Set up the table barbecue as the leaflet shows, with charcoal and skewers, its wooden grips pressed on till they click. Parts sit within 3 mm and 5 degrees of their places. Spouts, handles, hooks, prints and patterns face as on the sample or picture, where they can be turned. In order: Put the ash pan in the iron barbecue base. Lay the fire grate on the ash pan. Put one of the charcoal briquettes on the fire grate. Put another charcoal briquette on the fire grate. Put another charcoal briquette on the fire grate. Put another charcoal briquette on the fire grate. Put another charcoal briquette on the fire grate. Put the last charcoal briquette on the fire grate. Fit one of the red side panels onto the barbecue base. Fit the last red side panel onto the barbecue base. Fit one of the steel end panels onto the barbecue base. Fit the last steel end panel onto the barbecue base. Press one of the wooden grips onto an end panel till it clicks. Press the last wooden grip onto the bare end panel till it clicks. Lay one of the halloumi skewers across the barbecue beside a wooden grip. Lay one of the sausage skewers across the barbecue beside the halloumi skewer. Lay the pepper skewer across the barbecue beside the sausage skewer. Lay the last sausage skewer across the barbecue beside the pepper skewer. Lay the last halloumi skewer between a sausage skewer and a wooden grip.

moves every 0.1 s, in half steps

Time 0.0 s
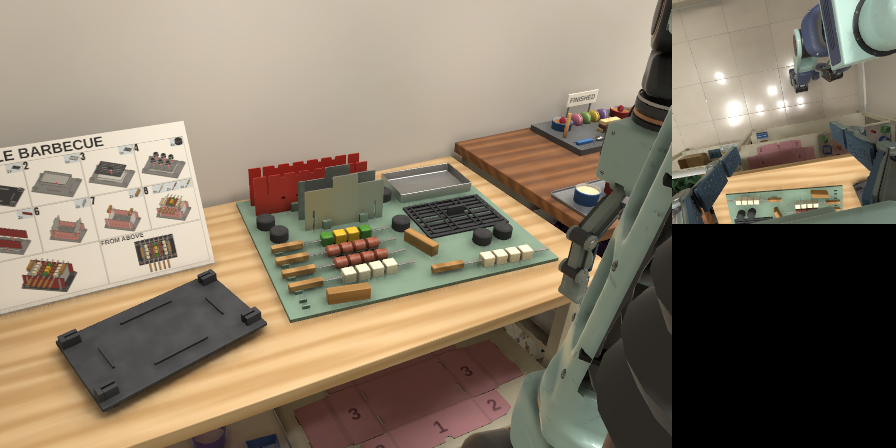C532 R575600381500600501413500450138e541508303

hold
B501499500
B502496499
B504493499
B507489499
B510485498
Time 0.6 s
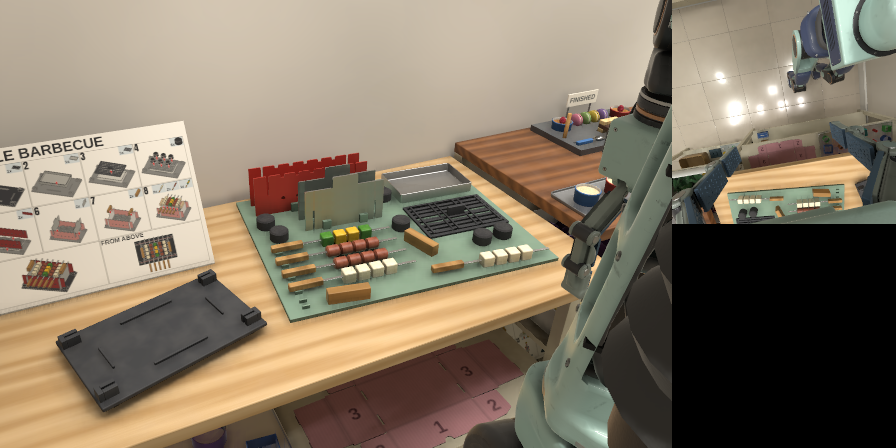C532 R577600383500600501413500450138e543508305

B512482497
B513479497
B515476497
B517473496
B519470495
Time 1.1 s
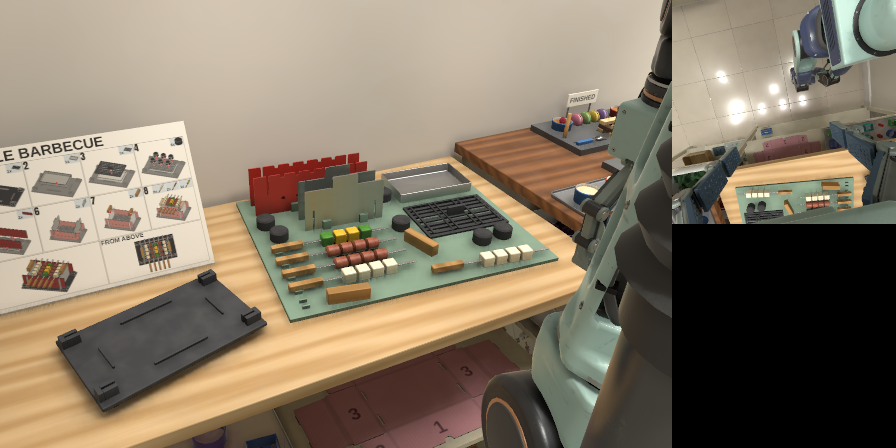C532 R585600396500600501413500452138e549508318

B520468495
B521466495
B522465495
B523464495
B524463495
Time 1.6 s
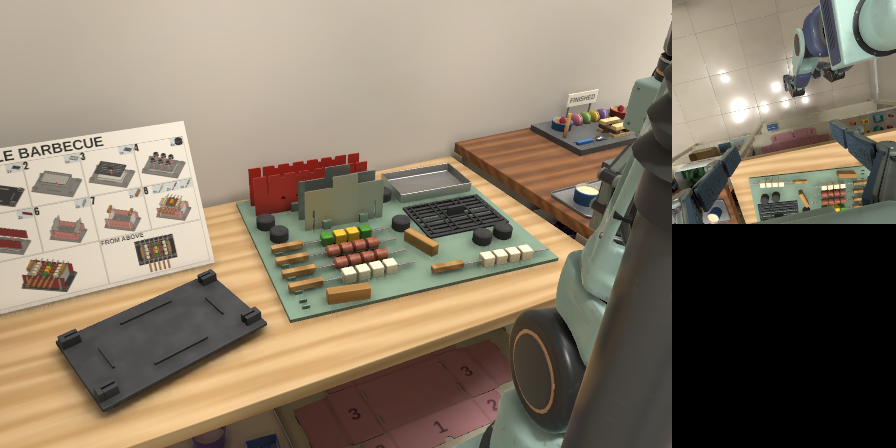C532 R597600414500600501412500453138e560508338

B524461494
B524462494
B524462495
B523463495
B523463495
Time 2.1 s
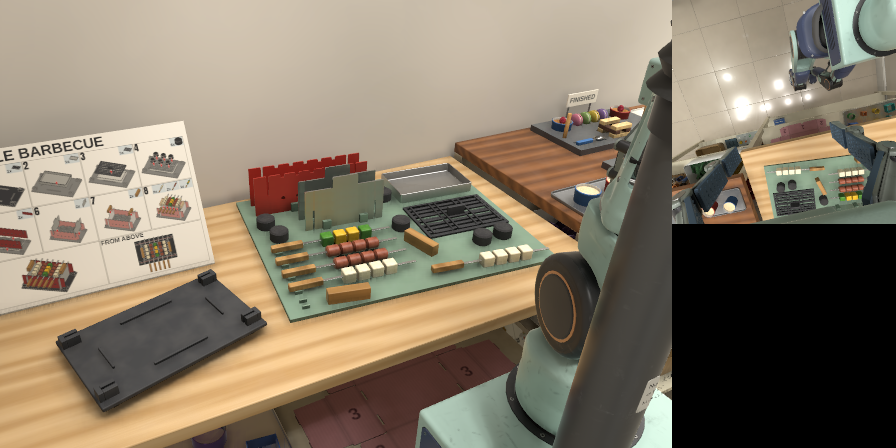C532 R611600435500600501411500455138e573508359

B523464495
B522466495
B520469495
B518471495
B517473496
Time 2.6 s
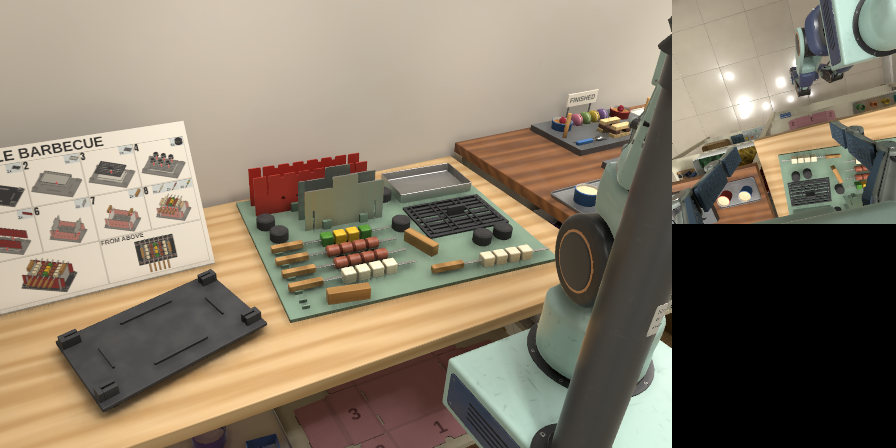C532 R624600453500600500410500457138e584508378

B515475497
B513478497
B512482497
B510485498
B507489498
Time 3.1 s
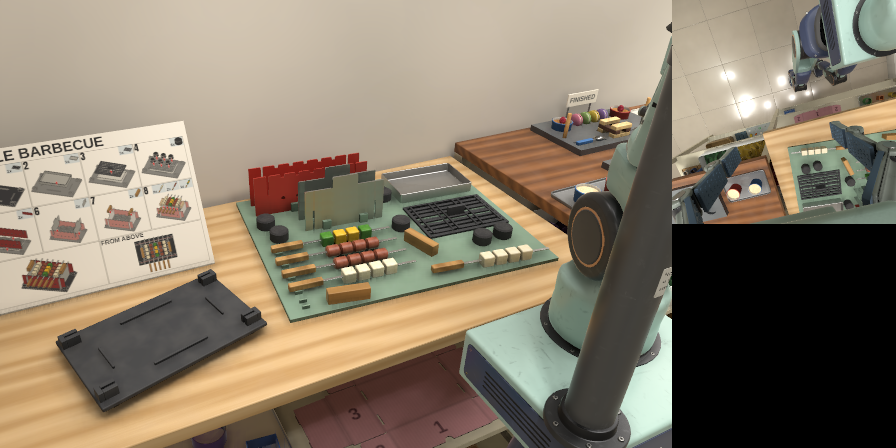C532 R632600464500600500409500458138e591508389

B505492499
B503496499
hold
hold
hold
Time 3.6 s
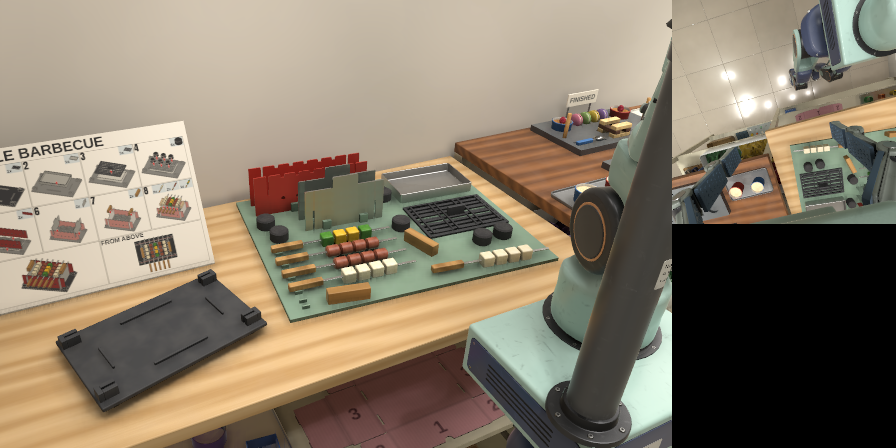C532 R633600466500600500409500458138e592508392

hold
hold
R492506509500496500460
R484514522499492498460
R473526543499484496460
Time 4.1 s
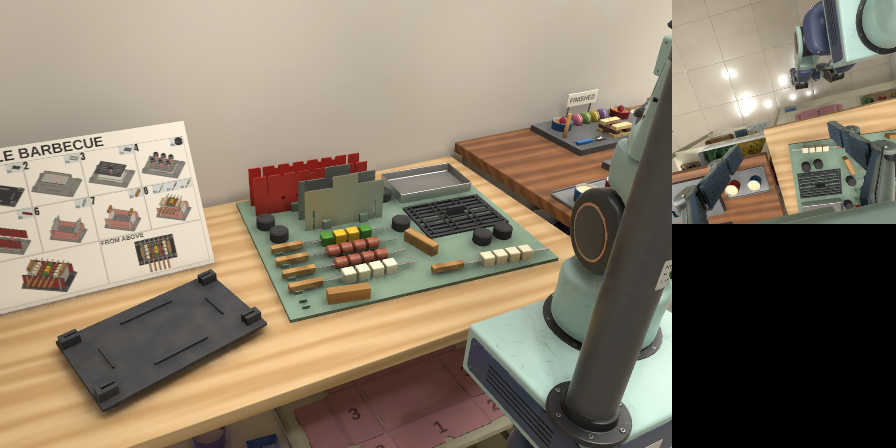C532 R632602468501600500410501455133e592507393

R461536560498476494460
R453542571498472494460
R450546576498470494460
R449548579497468492460
R447548580497468492460
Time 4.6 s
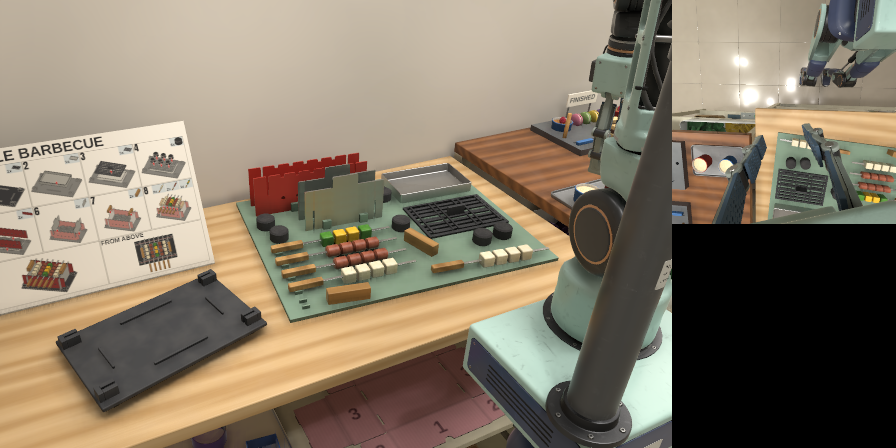C532 R617615490508600498428504431057e587508414

R448546577498470494460
R449546579500470494471
R450546581500468494500
R449546579498468494500
R449548579500468494500
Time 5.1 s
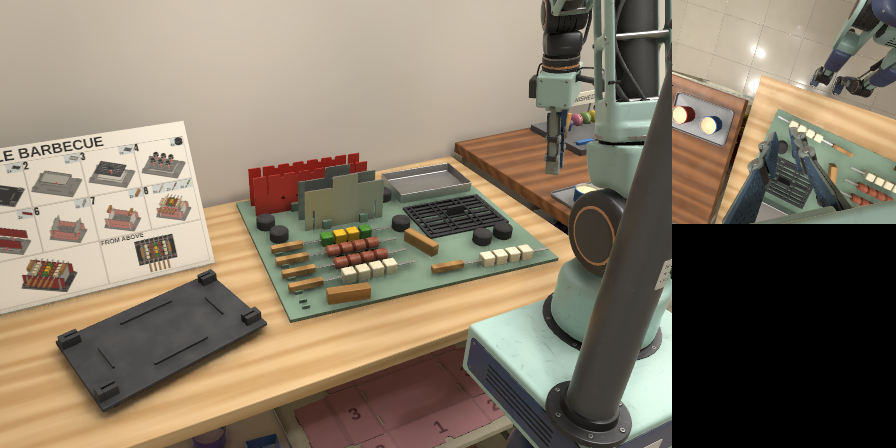C532 R605626510514599498449505414021e579515436

R447548580500468494500
R447546580498470494500
R450546581498470494500
R450548581500468494500
R447548580500468494500
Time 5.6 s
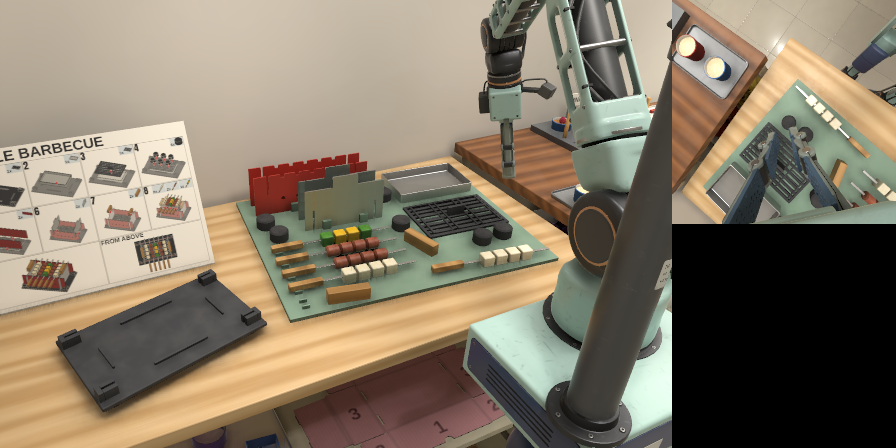C532 R588641534521598500480505402021e571528455

R448546577500470494500
R449546579500468494500
R451546580500468494500e469570553
R450546581498468494500
R448546581498468494500
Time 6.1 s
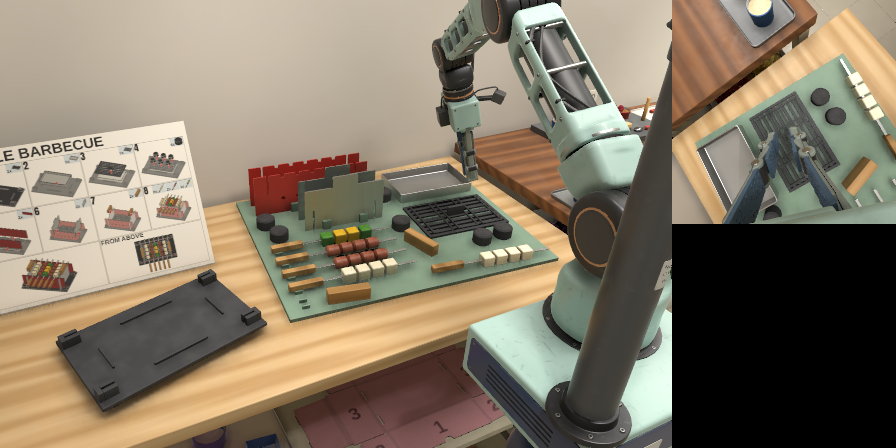C532 R574654556526596505510502401021e563548471

R450548581500470494500
R454544575501472496500
R458538567501474496500
R471526550501480496500
R481518532501488497500
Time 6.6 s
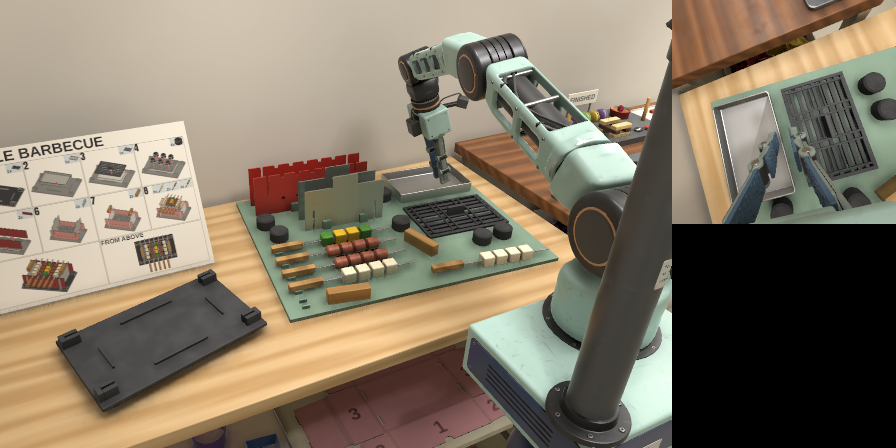C532 R562664573529595509532499405021e559574483

R493506515502494499500
hold
hold
hold
R500512500
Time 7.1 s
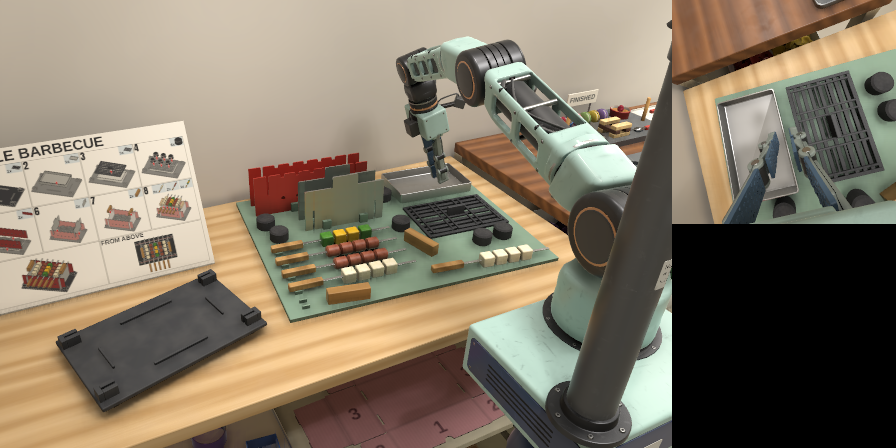C532 R562665574529595510534500406021e559576483

R498524501
R496536501
R496538501
R498536501
R500524500
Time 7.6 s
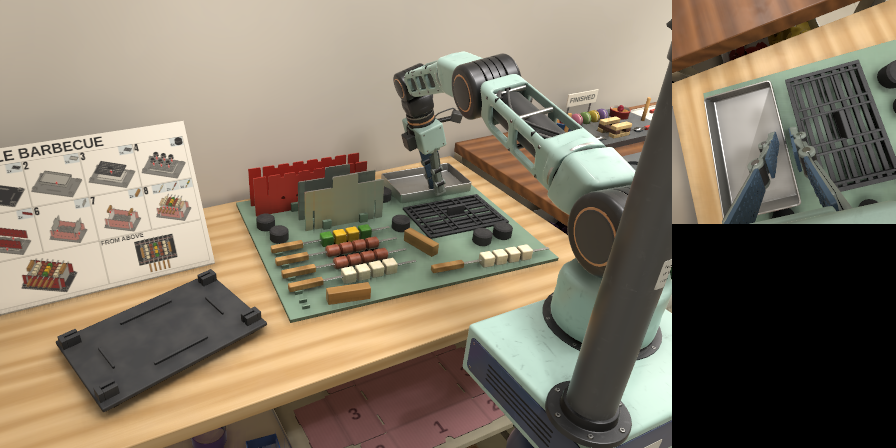C532 R561674574529595510534500406021e559582485

R502512499
R500504500
hold
R500500500500500500479
hold
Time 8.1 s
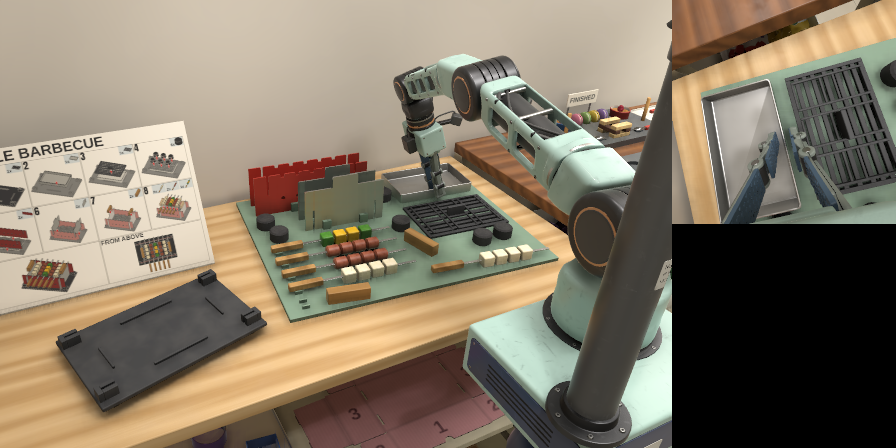C532 R561675574529595510534500406019e559583485

hold
R500500500
hold
hold
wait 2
R500486500
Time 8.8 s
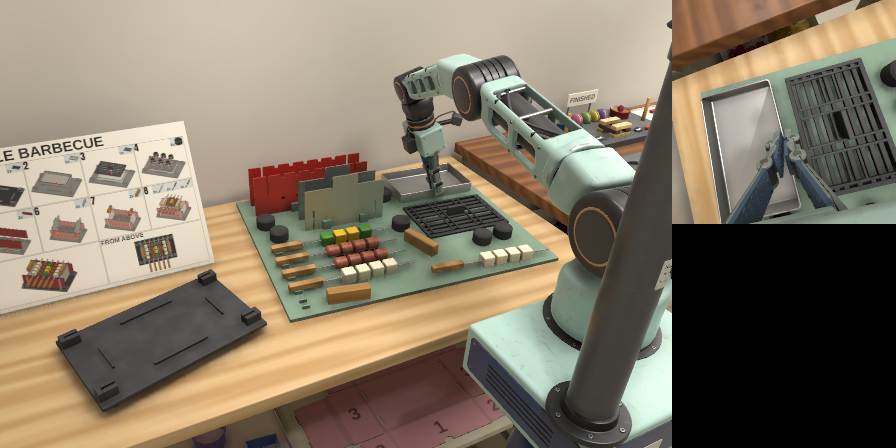C532 R561675574529595510534500406003e559583485

R500470500
R500440500
R498416501
R496396499
R491394492
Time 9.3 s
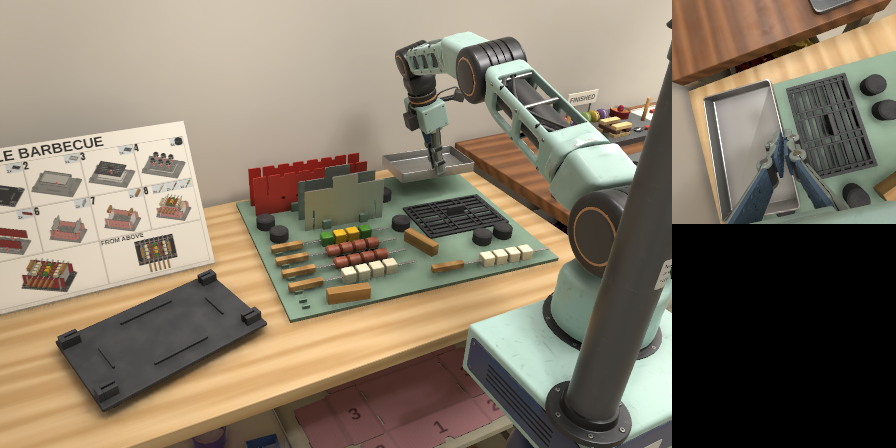C532 R561658574529595510534499406003e559574483

R474406475503498501500
R455424454503496501500
R438442437500494500500
R433460428499494498500
R430476425500496500500
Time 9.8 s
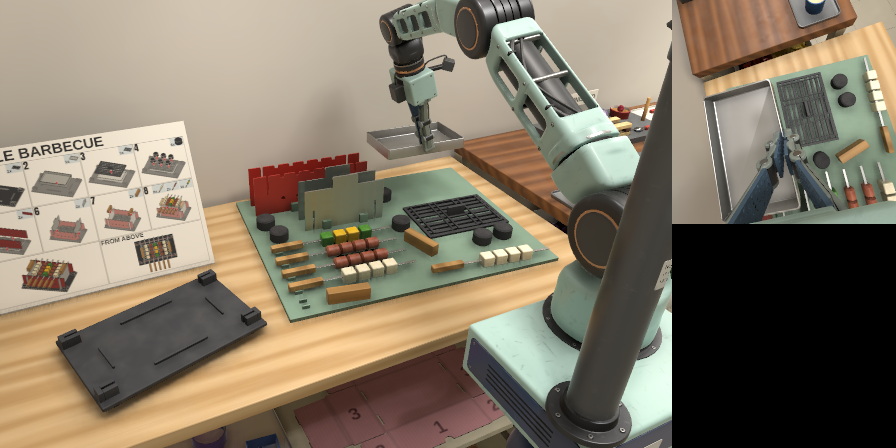C532 R549639560529595512538500407003e554552471

R428482421500496500500e463444443
R428488421500494500500e465454442
R427492422500494500500e471462447
R429494423500494500500e475468452
R429494423501494502500e476470453
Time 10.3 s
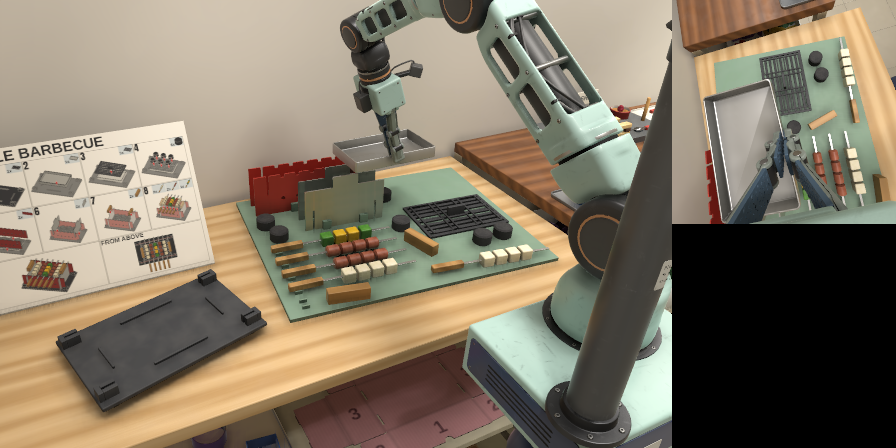C532 R531637541529595513542500409003e545540455

R427494422501494502500e476474453
R429494423500494500500
R429496423498494501500
R429496423500496500500
R427494424501496502500
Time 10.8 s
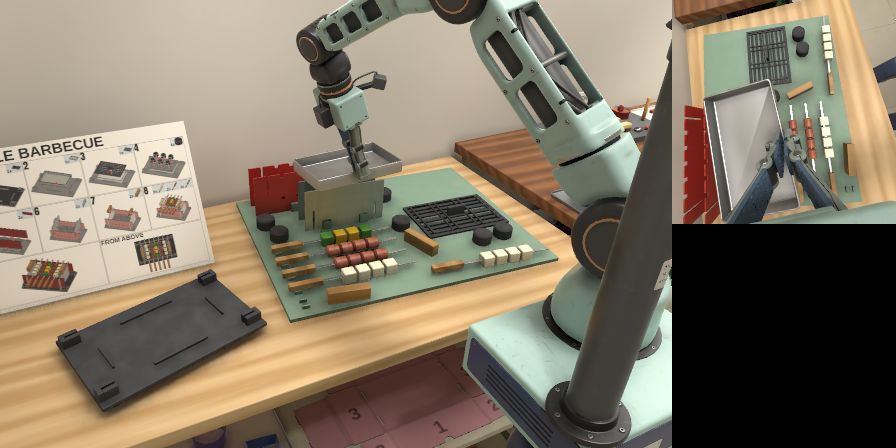C532 R511636519528595514547500412003e539534443

R427494422501494502500
R427494424501494502500
R429496423500494500500
R428496421500494500500
R427494422500494500500
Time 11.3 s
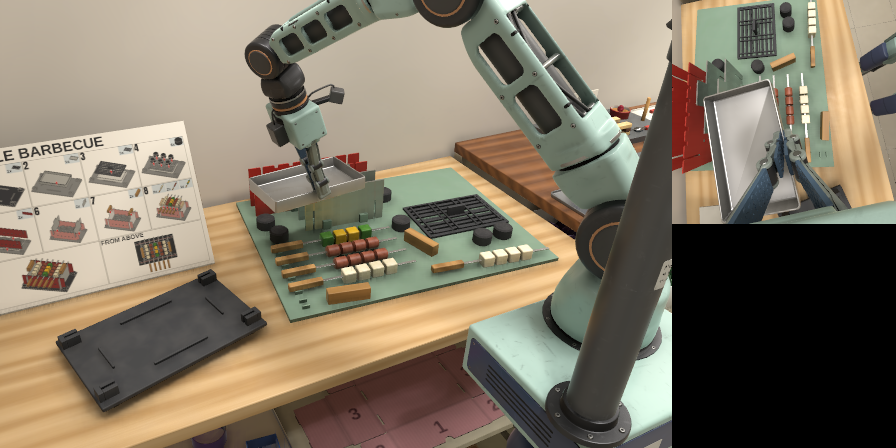C532 R488635495527595516552500415003e532533433

R427494424501494502500
R427496424501494502500
R429496423501494502500e469512464
R427494422501494502500
R427494424500494500500
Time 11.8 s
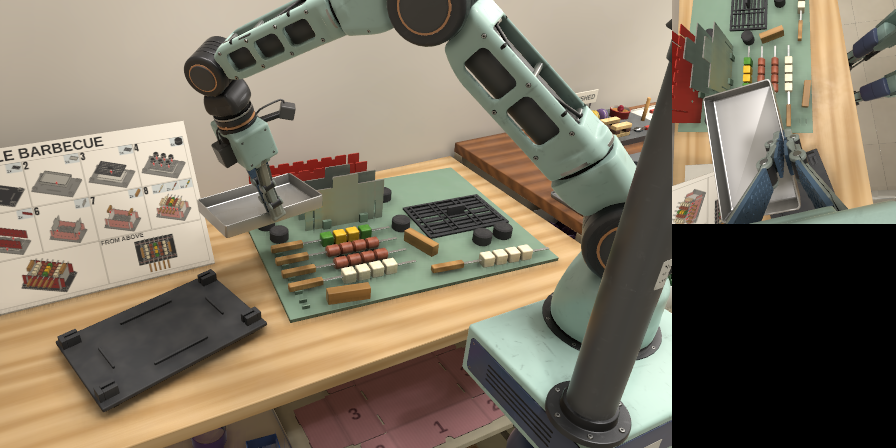C532 R468634474526595517557500418003e524537424

R427496422501494502500
R429500423501494502500
R429502423501494502500
R427512424501494502500
R430522427501494502500
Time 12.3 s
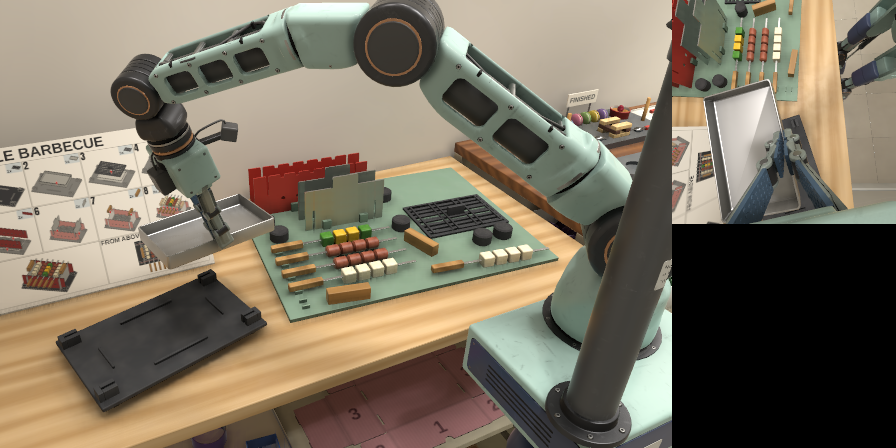C532 R448635452525595519561500421003e513547417

R436540431501494502500
R443556439501496502500
R453574450501496502500
R464586462
R478590478501498502500
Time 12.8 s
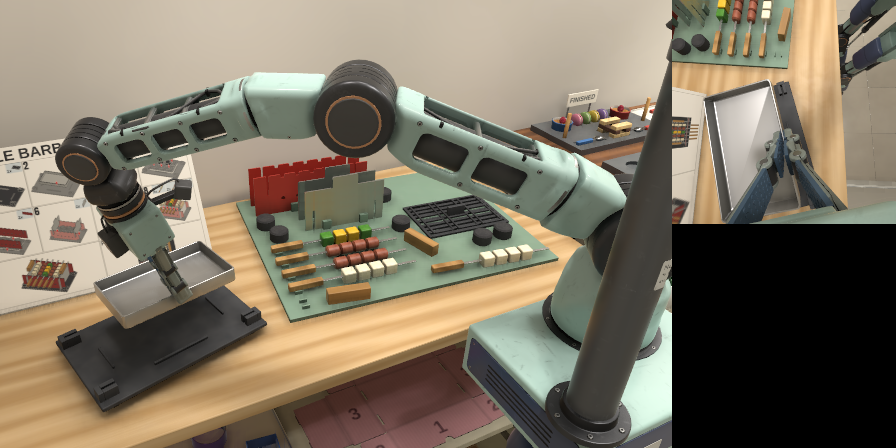C532 R434653436524595520564499424003e502566411

R490584491
R497562497
R500536500
R500514500
hold
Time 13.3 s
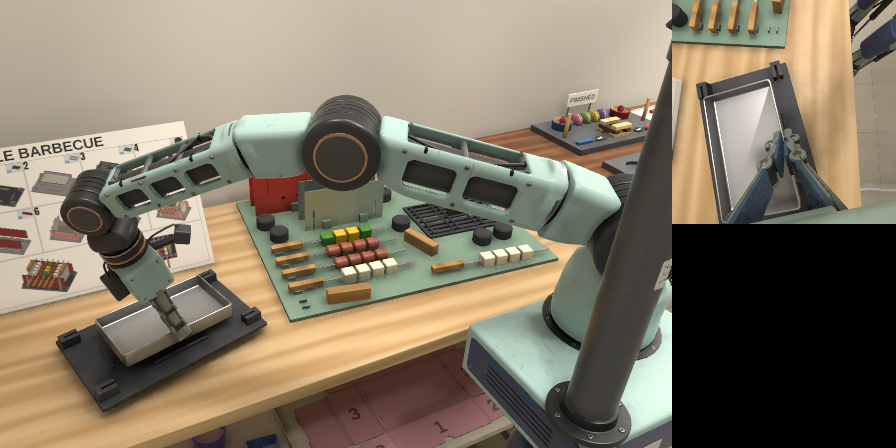C532 R433668435524595519565499424003e499575410

hold
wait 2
R497490497503500501500
R494484494504498501500
R491488492505498502500
R491498492504500501500
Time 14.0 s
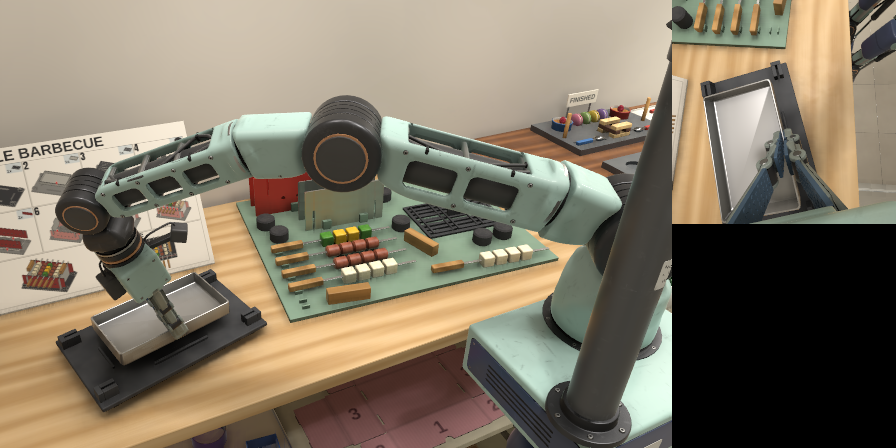C532 R432666434523595521565501424003e499574409

R494500496503500501500
hold
hold
hold
R500498500501500497500
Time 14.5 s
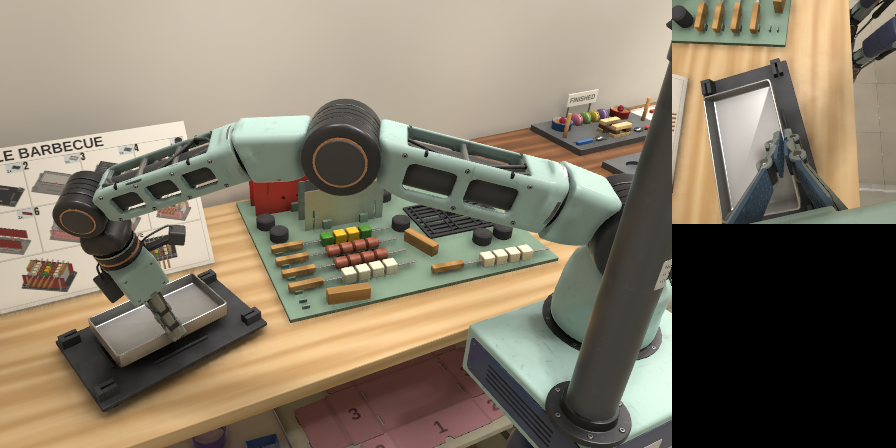C532 R431666433523595522565502424003e499575408

R502498499501500496500
R502498499500500494500
R502500499500500494500
R500504500499500496500
R498508501499500498500
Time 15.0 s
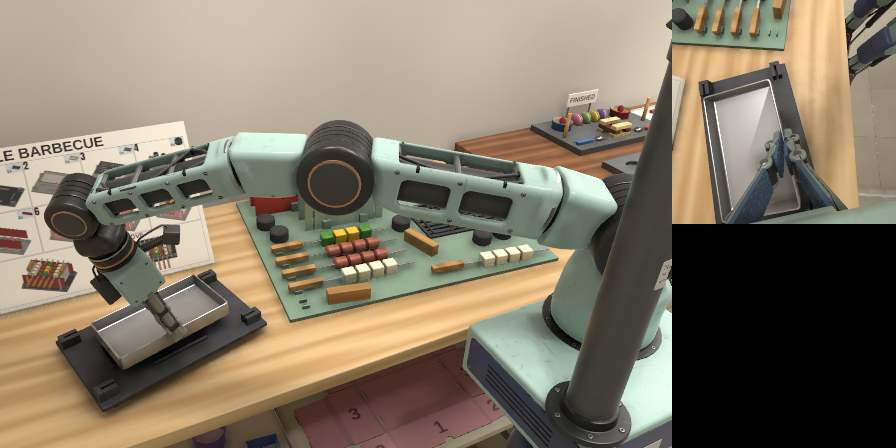C532 R431667433528594521565497424003e497583409

R494506500
R492504501503500501500
R494504500503500503500
R497506499503498508500
R497508499503498509500
